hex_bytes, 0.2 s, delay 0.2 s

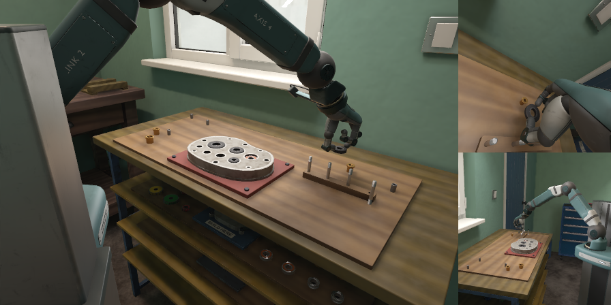R 279 298 673, 1 100 0, 93 -1 37, 17, tips 17 24 106, 17 69 108, 6 44 65. Base. Camera 385, 0 41 91, 100 -1 0

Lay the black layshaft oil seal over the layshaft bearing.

93C6288087EA7FB78AFAB800800800800800800800800800800800800
